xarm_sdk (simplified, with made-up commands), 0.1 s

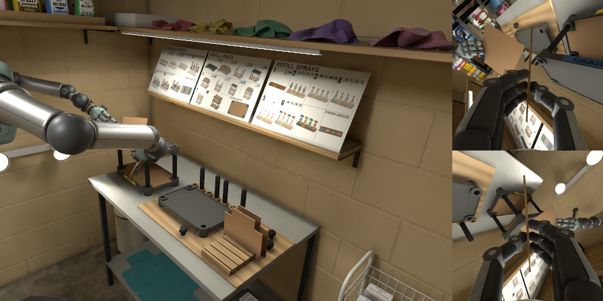R 510 -275 1112, 27 83 -49, -65 53 54, 0, tips 0 -8 145, 23 9 146, 0 8 146, -23 8 146. L 562 73 1134, 34 -82 -46, 61 56 -56, 0, tips 0 10 145, 23 -7 146, 0 -6 146, -23 -5 146. Base. Camera -93 -1310 1619, 68 64 -37, 70 -71 6
right.set_servo_cartesian([510.3, -274.7, 1112.1, 132.2, 42.9, -166.1])
right.set_gripper_position(0)
right.move_thumb(0.0, -7.8, 144.7)
right.move_index(23.0, 8.9, 146.1)
right.move_middle(0.0, 7.9, 146.2)
right.move_ring(-23.0, 7.6, 146.1)
left.set_servo_cartesian([561.8, 72.6, 1133.6, -129.4, 43.7, 172.7])
left.set_gripper_position(0)
left.move_thumb(0.0, 10.4, 144.9)
left.move_index(23.0, -6.6, 146.0)
left.move_middle(0.0, -5.5, 146.4)
left.move_ring(-23.0, -5.2, 146.2)
base.move(0.0, 0.0, 0.0)

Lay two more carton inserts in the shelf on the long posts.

right.set_servo_cartesian([534.1, -243.6, 1131.6, 125.0, 36.0, -183.3])
right.move_thumb(0.0, 2.7, 140.4)
right.move_index(23.0, -1.0, 141.2)
right.move_middle(0.0, -6.0, 138.4)
right.move_ring(-23.0, -1.4, 141.9)
left.set_servo_cartesian([576.8, 110.1, 1148.2, -122.0, 37.1, 188.5])
left.move_thumb(0.0, -0.3, 141.0)
left.move_index(23.0, 1.6, 142.3)
left.move_middle(0.0, 7.1, 139.6)
left.move_ring(-23.0, 3.3, 141.9)
base.move(0.0, -0.1, 0.0)
